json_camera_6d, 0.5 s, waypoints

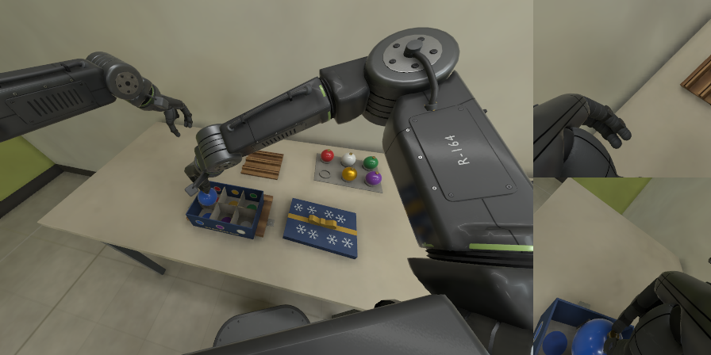R -171 31 485, 1 66 75, -82 -42 38, 1, tips 13 30 104, 13 49 106, 5 37 55, -9 35 48, -18 35 44. L -254 -148 538, 0 66 75, -29 72 -63, 38, tips 13 -14 104, 20 -64 105, 5 -64 105, -8 -34 56, -18 -33 50. Base. Camera 527, 0 -66 -75
{"right": {"position": [-0.171, 0.031, 0.485], "rotation": [-0.566, 0.621, -0.542, -0.824, -0.420, 0.379], "gripper": 0.001, "thumb": [0.013, 0.030, 0.104], "index": [0.013, 0.049, 0.106], "middle": [0.005, 0.037, 0.055], "ring": [-0.009, 0.035, 0.048], "little": [-0.018, 0.035, 0.044]}, "left": {"position": [-0.254, -0.148, 0.538], "rotation": [0.956, 0.218, -0.196, -0.293, 0.718, -0.631], "gripper": 0.038, "thumb": [0.013, -0.014, 0.104], "index": [0.020, -0.064, 0.105], "middle": [0.005, -0.064, 0.105], "ring": [-0.008, -0.034, 0.056], "little": [-0.018, -0.033, 0.050]}, "base": [0.000, 0.000, 0.000]}

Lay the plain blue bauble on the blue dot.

{"right": {"position": [-0.195, 0.040, 0.478], "rotation": [-0.566, 0.618, -0.545, -0.824, -0.425, 0.375], "gripper": 0.000, "thumb": [0.013, 0.036, 0.102], "index": [0.014, 0.043, 0.104], "middle": [0.005, 0.037, 0.054], "ring": [-0.009, 0.035, 0.048], "little": [-0.018, 0.035, 0.043]}, "left": {"position": [-0.254, -0.148, 0.538], "rotation": [0.956, 0.218, -0.195, -0.293, 0.718, -0.631], "gripper": 0.038, "thumb": [0.013, -0.014, 0.104], "index": [0.020, -0.064, 0.105], "middle": [0.005, -0.064, 0.105], "ring": [-0.008, -0.034, 0.056], "little": [-0.017, -0.033, 0.050]}, "base": [0.000, 0.000, 0.000]}
